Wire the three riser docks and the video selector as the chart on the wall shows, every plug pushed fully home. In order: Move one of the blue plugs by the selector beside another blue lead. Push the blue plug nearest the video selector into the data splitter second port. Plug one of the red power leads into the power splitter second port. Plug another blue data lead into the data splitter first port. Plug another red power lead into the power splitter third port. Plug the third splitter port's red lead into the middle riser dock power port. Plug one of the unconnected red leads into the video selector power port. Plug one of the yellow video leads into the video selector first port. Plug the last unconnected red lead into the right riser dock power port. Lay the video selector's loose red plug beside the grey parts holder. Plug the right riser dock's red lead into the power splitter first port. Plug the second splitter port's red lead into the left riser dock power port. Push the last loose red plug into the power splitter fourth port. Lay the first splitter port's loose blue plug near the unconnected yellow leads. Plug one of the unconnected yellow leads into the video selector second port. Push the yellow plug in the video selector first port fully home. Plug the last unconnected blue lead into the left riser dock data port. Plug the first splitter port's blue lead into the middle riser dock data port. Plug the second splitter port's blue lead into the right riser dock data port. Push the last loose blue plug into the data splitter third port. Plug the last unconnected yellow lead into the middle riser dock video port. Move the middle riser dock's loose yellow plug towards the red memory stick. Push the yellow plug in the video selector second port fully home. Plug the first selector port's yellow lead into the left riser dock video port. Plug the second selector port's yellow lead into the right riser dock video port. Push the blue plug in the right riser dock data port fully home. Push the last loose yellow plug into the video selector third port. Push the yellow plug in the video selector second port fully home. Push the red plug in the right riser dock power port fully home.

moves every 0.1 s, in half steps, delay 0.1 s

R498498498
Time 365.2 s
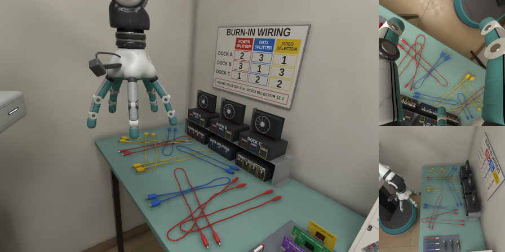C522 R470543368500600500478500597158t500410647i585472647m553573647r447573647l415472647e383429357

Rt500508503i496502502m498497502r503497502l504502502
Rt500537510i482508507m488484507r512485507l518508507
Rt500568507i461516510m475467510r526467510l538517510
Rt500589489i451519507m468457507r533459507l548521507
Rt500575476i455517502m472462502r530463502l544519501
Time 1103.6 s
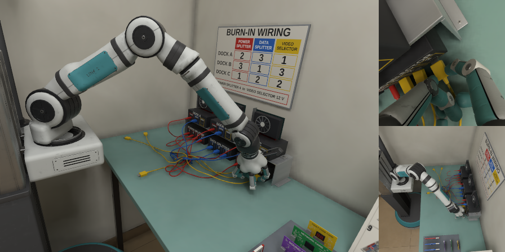C522 R571621429537586534428550451039t500528599i517497645m516522608r484522608l485499645e471500410

R498498502
R500500502
hold
R502498502
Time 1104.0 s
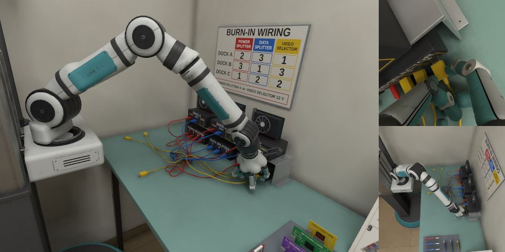C522 R571621429537586534428550451039t500528600i517498645m516522608r484522608l485499645e471500410

R504498504
hold
hold
hold
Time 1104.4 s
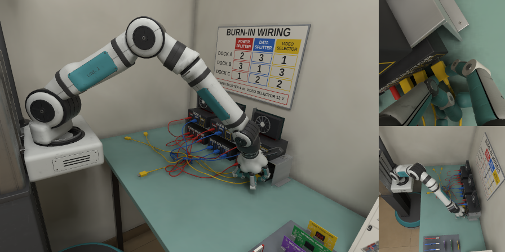C522 R572621429537586534428550451039t500528599i517499645m516522608r484522608l485500645e471501410

hold
R502498504
R506498506
R506498506
R509496507
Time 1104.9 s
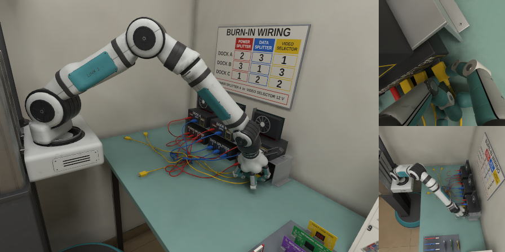C522 R572621430537587534428550451039t500528600i517500644m516522608r484522608l485501644e471501410

R509496507
hold
hold
R504500506504500496500
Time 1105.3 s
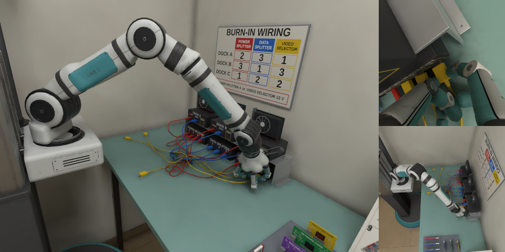C522 R573621430537587534428550451039t500528599i517501644m516522608r484522608l485502644e472501410

R504500506507502491500
hold
R504498506502500496500
hold
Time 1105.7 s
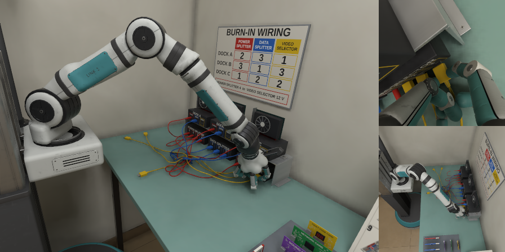C522 R573621430541584536430554453039t500528600i517502644m516522608r484522608l485503644e471501410

hold
R498500500
R494500496
R494500496
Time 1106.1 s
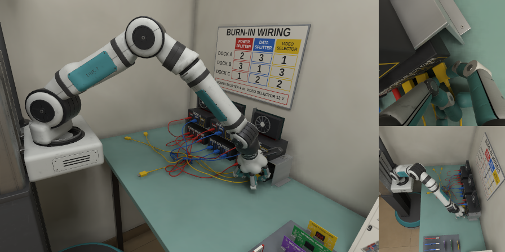C522 R572621430541584536430554453039t500528599i517500644m516522608r484522608l485501644e471500410

hold
hold
hold
Ri509497499l491497500
hold
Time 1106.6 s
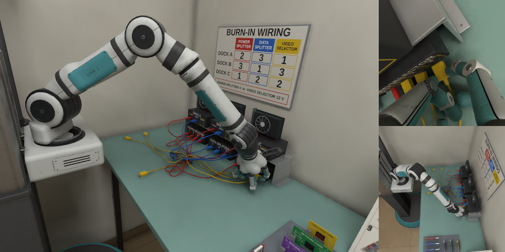C522 R572621430541584536430554453039t500528600i518499644m516522608r484522608l484499644e471500409

Ri509498499l491497499
Ri507497501l495498500
Ri500498502l502498502
Ri497498503l505498502
